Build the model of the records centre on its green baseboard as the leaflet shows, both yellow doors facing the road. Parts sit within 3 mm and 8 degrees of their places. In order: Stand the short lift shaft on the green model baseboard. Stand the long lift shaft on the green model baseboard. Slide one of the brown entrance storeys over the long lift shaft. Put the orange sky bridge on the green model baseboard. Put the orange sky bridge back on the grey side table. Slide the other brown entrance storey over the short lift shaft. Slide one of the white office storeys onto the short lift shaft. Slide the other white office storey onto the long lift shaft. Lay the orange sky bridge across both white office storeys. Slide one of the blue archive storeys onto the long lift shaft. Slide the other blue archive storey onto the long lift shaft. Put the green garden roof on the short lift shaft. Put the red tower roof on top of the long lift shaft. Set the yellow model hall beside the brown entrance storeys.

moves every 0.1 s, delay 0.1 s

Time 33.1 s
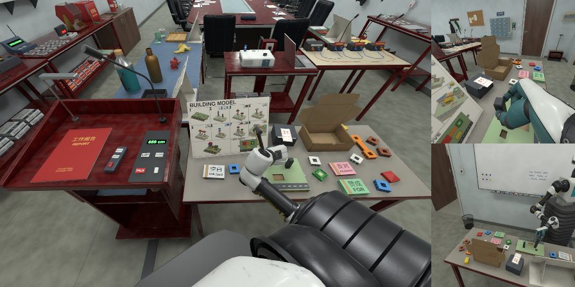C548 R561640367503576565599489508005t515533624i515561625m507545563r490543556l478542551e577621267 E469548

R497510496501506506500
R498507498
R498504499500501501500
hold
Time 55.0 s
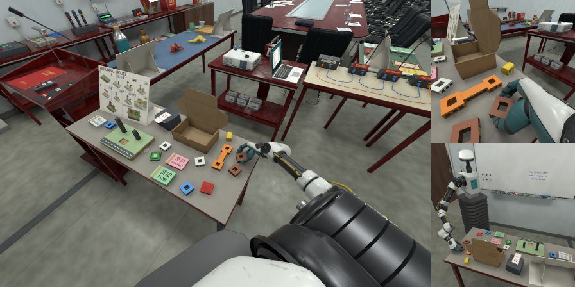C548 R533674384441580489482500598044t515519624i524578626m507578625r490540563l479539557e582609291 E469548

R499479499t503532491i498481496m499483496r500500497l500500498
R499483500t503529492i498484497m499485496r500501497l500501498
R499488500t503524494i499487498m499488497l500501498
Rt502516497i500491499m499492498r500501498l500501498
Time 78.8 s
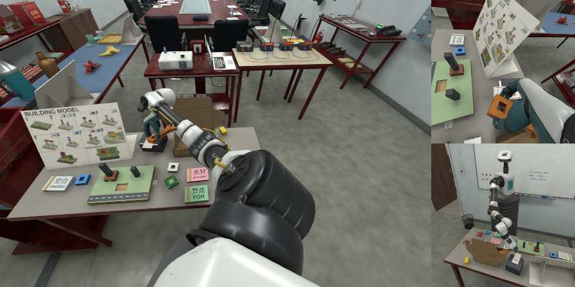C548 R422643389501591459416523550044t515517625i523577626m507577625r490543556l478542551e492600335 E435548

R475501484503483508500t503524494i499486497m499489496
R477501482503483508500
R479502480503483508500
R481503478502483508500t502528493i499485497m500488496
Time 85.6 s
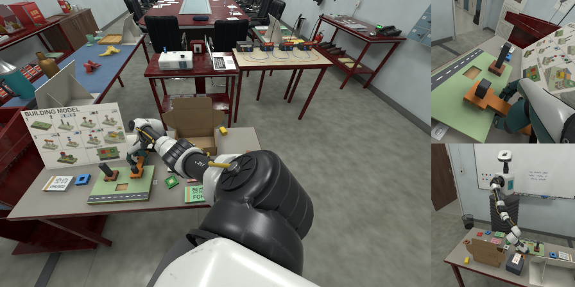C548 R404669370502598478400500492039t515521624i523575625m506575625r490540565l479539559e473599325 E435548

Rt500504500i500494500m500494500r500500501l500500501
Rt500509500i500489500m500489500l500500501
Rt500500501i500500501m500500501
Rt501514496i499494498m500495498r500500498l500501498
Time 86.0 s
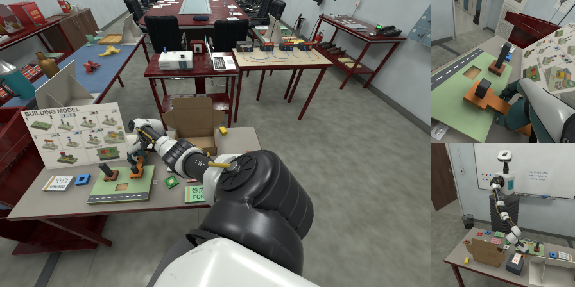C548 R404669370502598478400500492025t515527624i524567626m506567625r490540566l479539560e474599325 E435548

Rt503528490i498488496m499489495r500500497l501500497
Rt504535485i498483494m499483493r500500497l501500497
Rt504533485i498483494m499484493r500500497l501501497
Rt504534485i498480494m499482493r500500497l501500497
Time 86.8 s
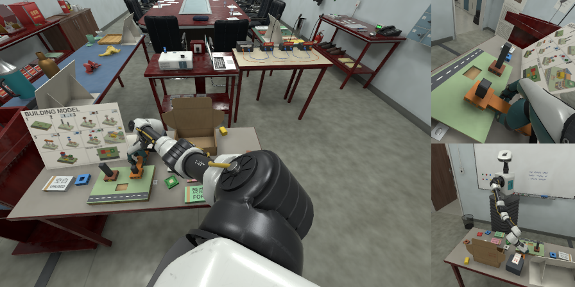C548 R404669370502598478400500491022t515530624i523567625m506567625r490540559l479540554e474599325 E435548

R500498499501500501500
R500495499502500501500t503533485m500484493l500501499
R501492499t503533486r499501499l500501499
R501489498
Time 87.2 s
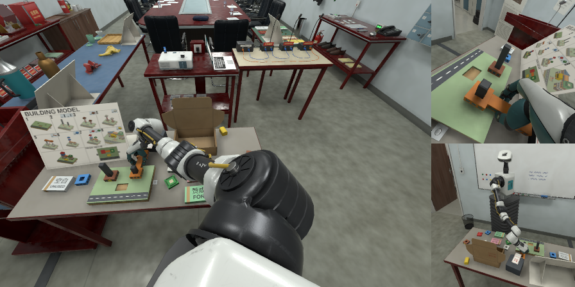C548 R403668370501598479400499491022t515530624i523567625m506567625r490541557l479541552e475601325 E435548

R500487499
R501486499t503532486i499483494r500502499
R500486500
R501487500
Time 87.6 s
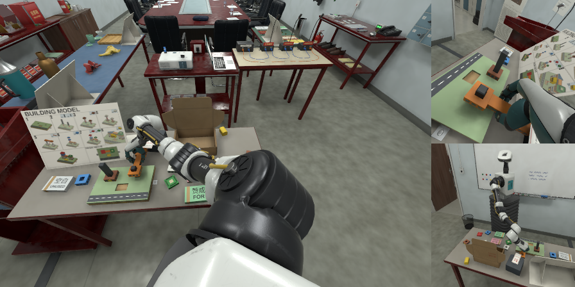C548 R404662369501598480400499492022t515530624i523567625m506567625r490542556l478541551e478604325 E435548

R500489500498500500500
R500491500497500500500i498484495
R500493500496500500500
R500494500495500500500
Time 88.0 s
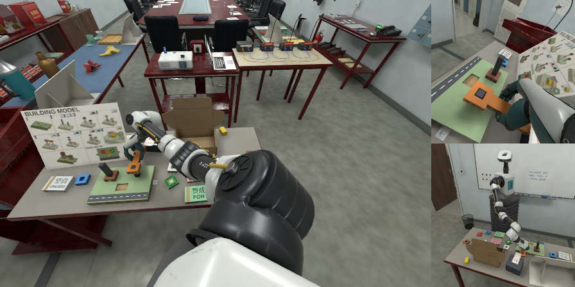C548 R404658370501597477400499492022t515530624i524567625m506567625r490543556l478541551e478603326 E435548

R500496501494500500500
R500496500494500499500
R500495500495500499500
R500494499496500500500t503531487m499485494
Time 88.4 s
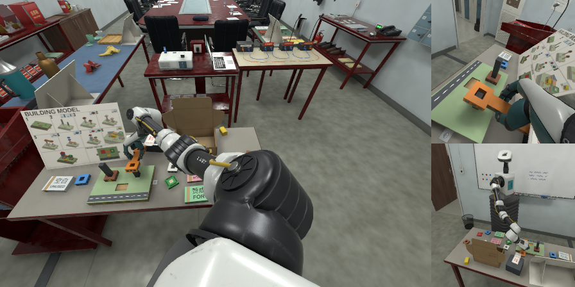C548 R403656370502595469400499492022t515530624i524567625m506567625r490543556l478541551e475598328 E435548

R501494498497500500500
R501495496498500500500
R501495493498500500500
R501496489
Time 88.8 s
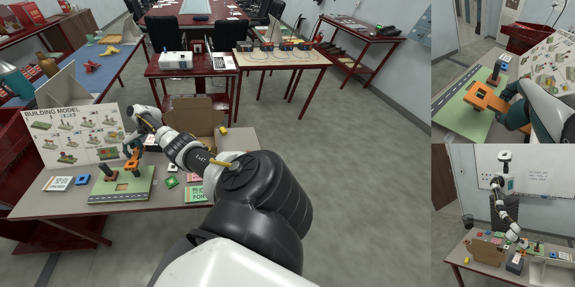C548 R403654369502594465400499492022t515530624i524567625m506567625r490543556l478541551e474596329 E435548

R501495485499500500500
R501493482500500500500
R502490481503500500500
R502487482507500500500
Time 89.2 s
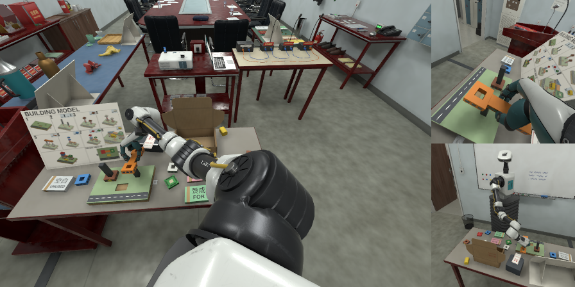C548 R404651363502593464400499492022t515530624i524567625m506567625r490543556l478541551e480602327 E435548

R501487485509500501500
R501489489509500501500
R501494494
hold
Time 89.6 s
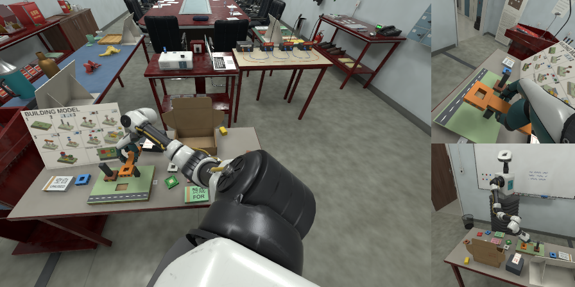C548 R404647358501597476400499492022t515530624i524567625m506567625r490543556l478541551e487610323 E435548

R500500499500500500500
hold
hold
R504499501499503498500
R510499503498507496500
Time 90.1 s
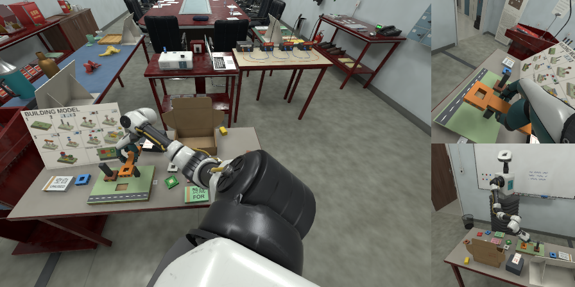C548 R405647358501597476400499492022t515530624i524567625m506567625r490543556l478541551e487611322 E435548

R516500506497511494500
R520501507496513492500
R522500508496515491500
R523500508496516491500
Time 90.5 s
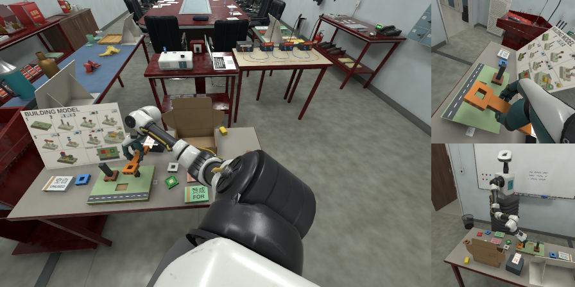C548 R412646361506595471401509509022t515530624i524567625m506567625r490543556l478541551e492611323 E435548

R522500508497516491500
R522500508497516491500
R522500508497516492500
R523500508498517492500
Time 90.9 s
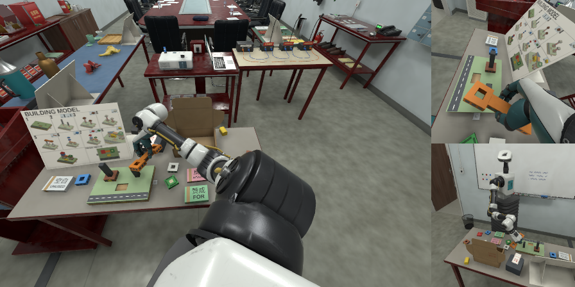C548 R421646365510593464408523531022t515530624i524567625m506567625r490543556l478541551e499612325 E435548

R523500508498517492500
R522499508498516492500
R522499508499516492500
R522499507500517492500
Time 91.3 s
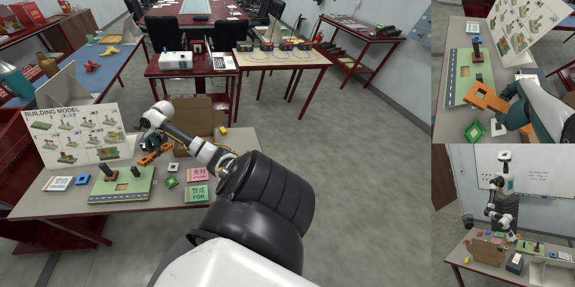C548 R431646369511590458421534552022t515530624i524567625m506567625r490543556l478541551e506611328 E435548

R522500507500517492500
R522500507500517493500
R522499507500517493500
R522499507501517493500
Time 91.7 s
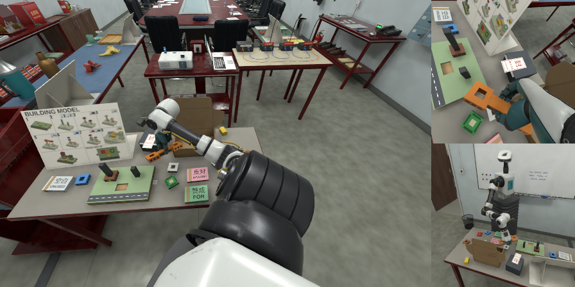C548 R441646372510589456441541570022t515530624i524567625m506567625r490543556l478541551e513610330 E435548

R522499507502517494500t504531487
R523500507502518493500
R522499507502518493500
R521499506502517494500
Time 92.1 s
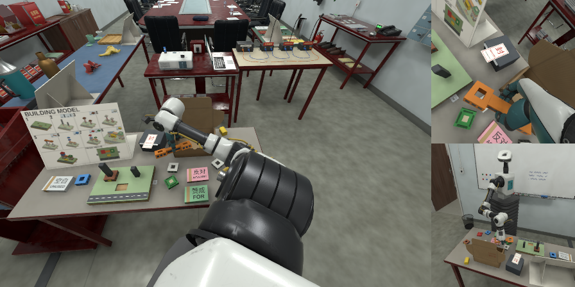C548 R449646375507589455462544582022t515530624i524567625m506567625r490543556l478541551e521608331 E435548

R522499506503517494500
R523499507504518494500
R522499506504517494500
R521500506504517495500
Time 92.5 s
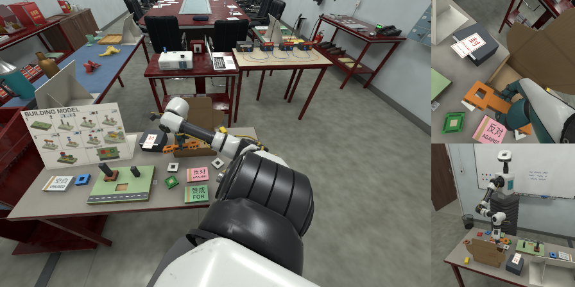C548 R458645378503591458489542590022t515530624i524567625m506567625r490543556l478541551e527605333 E435548

R521499506504517495500
R522499506505517495500
R522499506506517495500
R522500506506517495500
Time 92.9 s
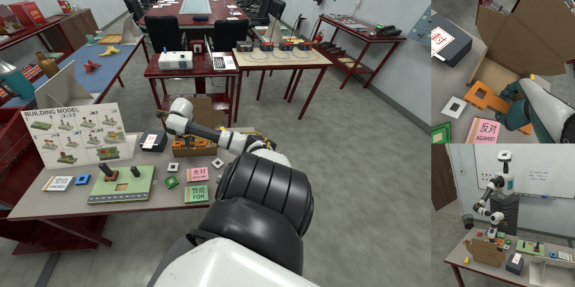C548 R469645382500594465519535592022t515530624i524567625m506567625r490543556l478541551e533602334 E435548

R522500506506517495500
R522500506506517495500
R522500506507517496500
R521500506507517496500
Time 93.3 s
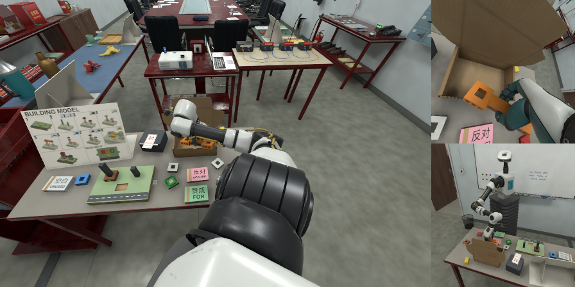C548 R478645385498596474544525587022t515530624i524567625m506567625r490543556l478541551e538598335 E435548

R521500506507516496500
R522501505507516496500
R522501505508516496500
R522501505509516497500
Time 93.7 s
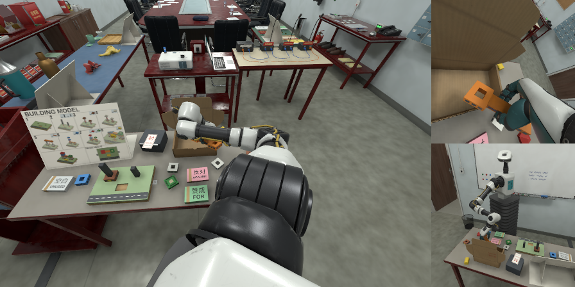C548 R487645388498599485564513575022t515530624i524567625m506567625r490543556l478541551e543595336 E435548

R522502506509517497500
R522503506508516497500
R522504505508516497500
R523504505509516497500
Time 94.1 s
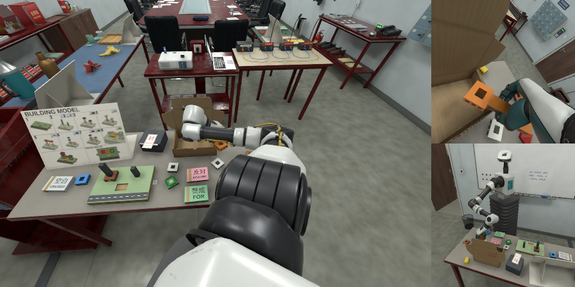C548 R497647392500600498581501558022t515530624i524567625m506567625r490543556l478541551e546593336 E435548

R524506505509517498500
R524508506509516498500
R526511506508516498500
R527516506506516499500
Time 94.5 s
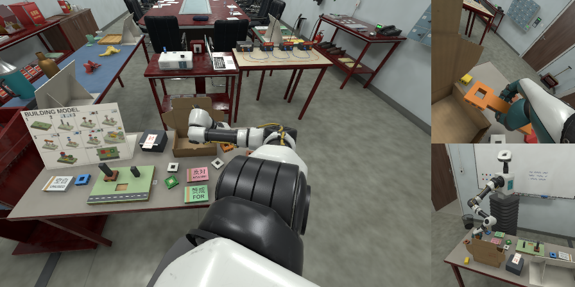C548 R506649395503600509592493539022t515530624i524567625m506567625r490543556l478541551e548592335 E435548

R529525506503515501500
R528534505501513502500
R522538504499509504500
R515539502498505506500
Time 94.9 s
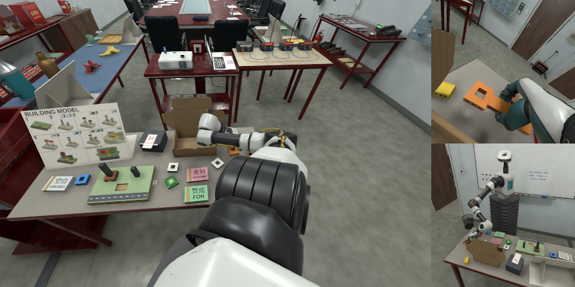C548 R518659398505599513598492518022t515530624i524567625m506567625r490543556l478541551e548595333 E435548

R508531500499502505500
R503521499500501503500
R500514499
R500510500
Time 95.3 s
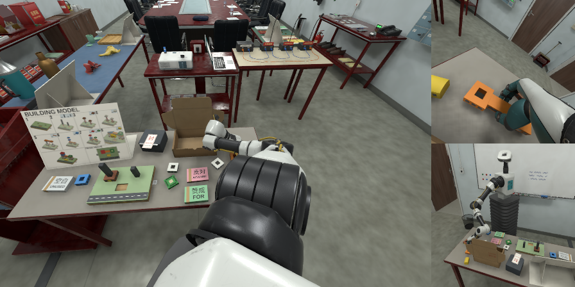C548 R523673398499599511599499513022t515530624i524567625m506567625r490543556l478541551e546601329 E435548

R499506500
R499502499
hold
hold
R500500499t503524491i498488496m500489496
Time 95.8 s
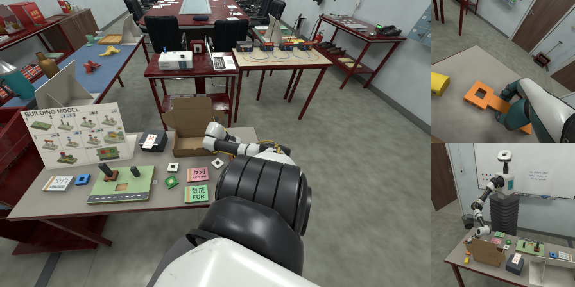C548 R523676399499599511599500513022t515530624i523567625m506567625r490543556l478541551e544604328 E435548

Rt501508498i499496499m500496499
R499500499501500500500t500499500i500501500m500501500
Rt500497500i500503500m500503500
Rt500496500i500505500m500505500
Rt500490500i500509500m500509500r500498504l500499502
Rt500492500i500505500m500505500r500499503l501498505
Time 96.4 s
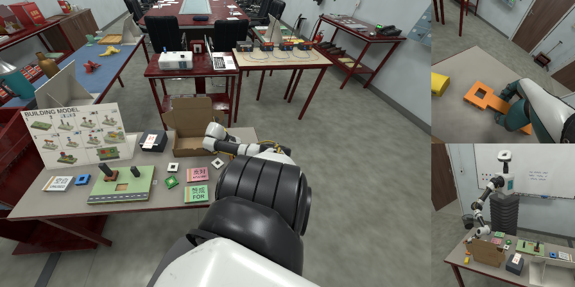C548 R523676399499599512599500513029t515526624i523570625m507570625r490543556l478541551e545604328 E435548

Rm500502500r500498506l500499504
Rt500499500i500499500r500500504
Rr500500504l500500502
Rr500500502
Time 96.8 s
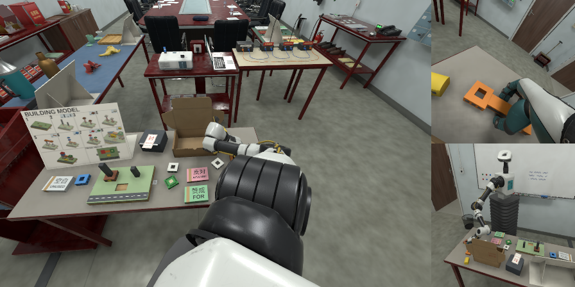C548 R523676399499599512599500513041t515519624i523575625m507575625r490541562l478540556e545604328 E435548

R499501499r500500502
Rr500500502l500500502
hold
R499496499r500499501
R500488499r500499501l501500501
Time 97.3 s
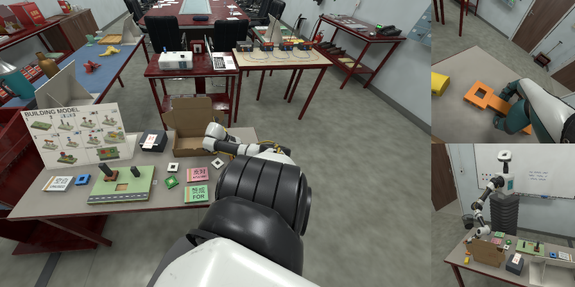C548 R522676399499599512599500513041t515519624i523575625m507575625r490541565l478540559e545604328 E435548

R500482499500499499500t500489500i500511500m500511500
R498479497501498498500l501499501
R496480492502494496500
R493483485504490493500
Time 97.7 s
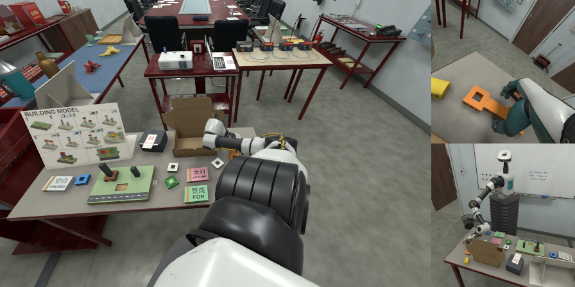C548 R522669398500599513599498514057t515511624i523583626m507583625r490540566l479539560e549598330 E435548

R488487477506488494500
R483492472509488498500
R479495471511491502500
R476497473513496507500
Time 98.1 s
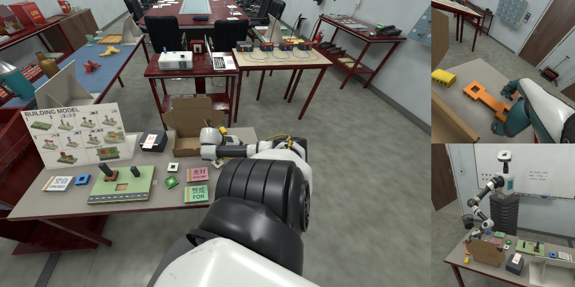C548 R517662388503597524594489531063t515508624i523586625m507586625r490540566l479539560e555596328 E435548

R477499477513500510500
R480500481511502511500
R485500486507502509500
R490500491505501506500
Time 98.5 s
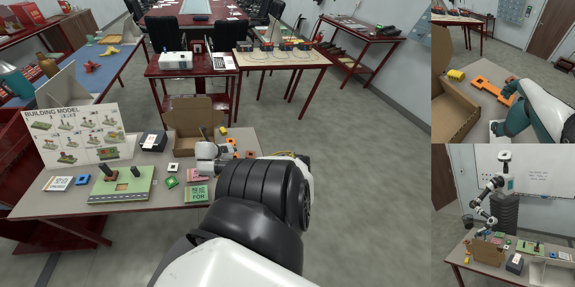C548 R507661380490591541595497530063t515508624i523586625m507586625r490540566l479539560e557604318 E435548

R494500495
R497501498501500501500
hold
hold
hold
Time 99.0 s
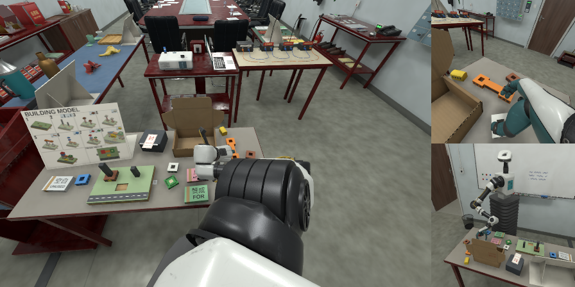C548 R505661379487589544596500529063t515508624i523586625m507586625r490540566l479539560e557607315 E435548

B501500496
B506501486
B512502473
B519503459
B524503447
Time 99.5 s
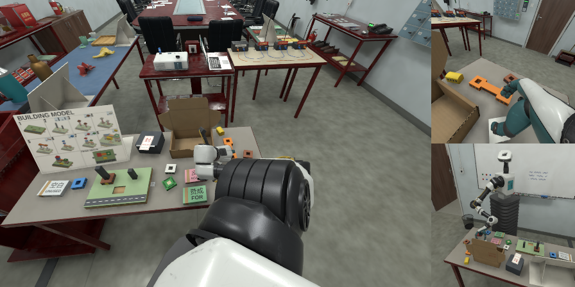C548 R505661379487589544596500529063t515508624i523586625m507586625r490540566l479539560e557607315 E435548

B528503437
B531503430
B533503426
B532504427
